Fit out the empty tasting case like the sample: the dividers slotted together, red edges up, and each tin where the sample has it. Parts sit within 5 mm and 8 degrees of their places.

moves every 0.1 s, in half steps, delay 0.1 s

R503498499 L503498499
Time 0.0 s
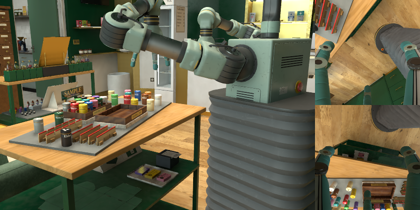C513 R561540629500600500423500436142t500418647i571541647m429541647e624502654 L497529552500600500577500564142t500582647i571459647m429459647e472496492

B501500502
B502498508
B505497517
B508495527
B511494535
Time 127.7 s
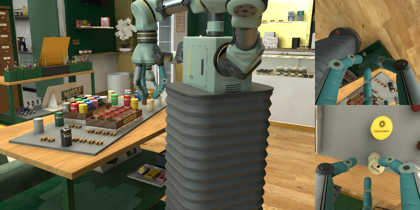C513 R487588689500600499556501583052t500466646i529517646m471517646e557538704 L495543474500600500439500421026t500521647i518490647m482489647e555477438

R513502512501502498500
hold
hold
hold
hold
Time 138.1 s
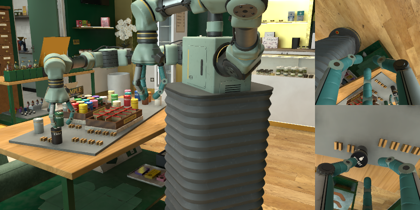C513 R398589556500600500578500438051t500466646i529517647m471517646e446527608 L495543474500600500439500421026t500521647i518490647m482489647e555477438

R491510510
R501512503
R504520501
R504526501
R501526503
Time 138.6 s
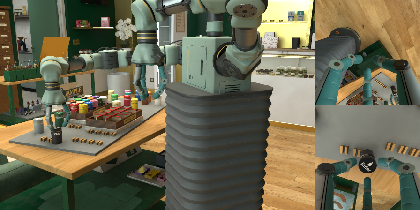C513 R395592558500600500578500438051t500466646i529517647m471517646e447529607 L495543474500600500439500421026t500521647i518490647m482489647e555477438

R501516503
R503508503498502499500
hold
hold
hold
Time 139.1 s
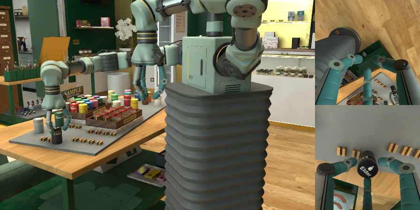C513 R395596558500600500578500437051t500466646i529517647m471517646e447531606 L495543474500600500439500421026t500521647i518490647m482489647e555477438

Rt500504500i496498500m503498500
Rt500505500m504498500
Ri496498500m504498500
Rt500505500i496497500m504498500
Rt500505500i496497500m504498500
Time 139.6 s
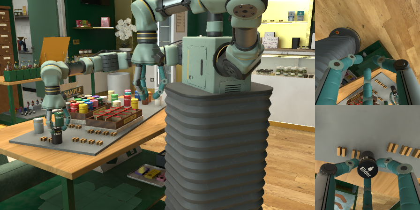C513 R395596558500600500578500437042t500471646i526515647m475515646e447531606 L495543474500600500439500421026t500521647i518490647m482489647e555477438

Rt500499500i500499500m501499500
Rt500505498i493496497m507496497
Rt500511496i485492494m514492494
R503494503t500516494i480489491m519489491
R504480501i481489491
R505460504500498500500
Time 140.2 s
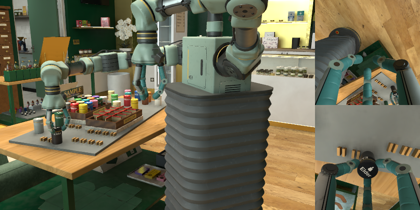C513 R395596558500600500578500437038t500473646i523514646m477513646e447531606 L495543474500600500439500421026t500521647i518490647m482489647e555477438

R509428511500492500500
R517400526500482500500
R531382554500462500500
R549384583500442500500
R565412613500420500500
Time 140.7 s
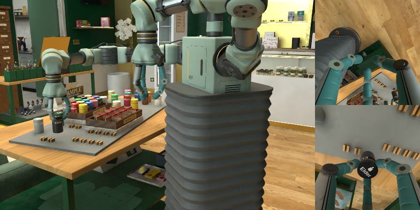C513 R396585560500600500581500442038t500473646i523514646m477513646e446522613 L495543474500600500439500421026t500521647i518490647m482489647e555477438

R576442631500406500500
R583472642501398498500
R585488642501394498500
R585496642501394498500
R583498642501394498500
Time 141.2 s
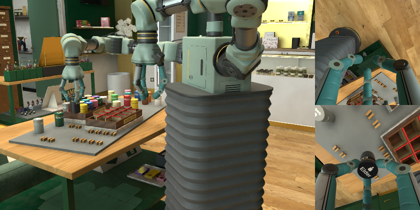C513 R411570587499600500600501506037t500473646i523514646m477513646e451513646 L495543474500600500439500421026t500521647i518490647m482489647e555477438

R583500642501394498500
R583498642501394498500
R585498642500394500500
R584498640500396500500
R578498632502402501500
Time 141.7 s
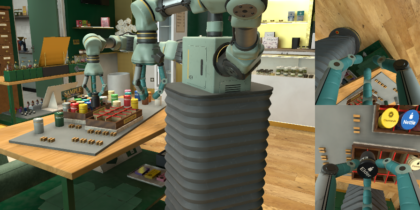C513 R428570617500600500568501574037t500473646i523514646m477513646e469512675 L495543474500600500439500421026t500521647i518490647m482489647e555477438

R570498616503410499500
R554500588503430499500
R538500560501450498500i482488491m518491492
R521500532
hold
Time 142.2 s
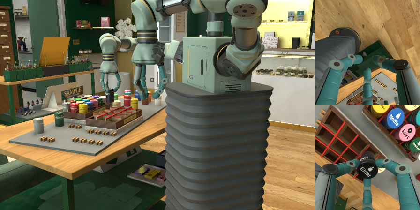C513 R441570640500600500515500599037t500473646i523514646m477513646e488517693 L495543475500600500439500421026t500521647i518490647m482489647e555477438

hold
hold
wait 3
R503496497
hold
hold
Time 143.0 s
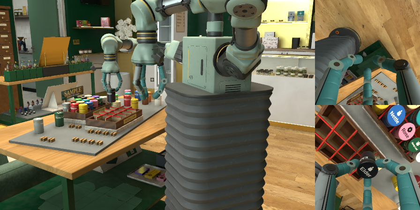C513 R442571642500600500510500599037t500473646i524513646m477513646e489517694 L495543475500600500439500421026t500521647i518490647m482489647e555477438

hold
hold
R503514497500498500500
R501532496
R501544496
R501544496
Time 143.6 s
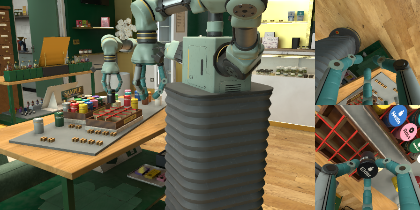C513 R442573641500600500510500600037t500473646i524513646m477513646e489518693 L495543474500600500439500421026t500521647i518490647m482489647e555477438

R503540499
R504540499
R504542499
R504546499
R503542499
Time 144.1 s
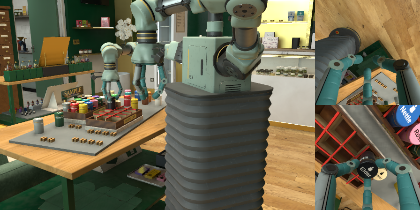C513 R442582641500600500509500600037t500473646i524513646m477513646e489520693 L495543474500600500439500421026t500521647i518490647m482489647e555477438

R503532499
R503518499
hold
hold
hold
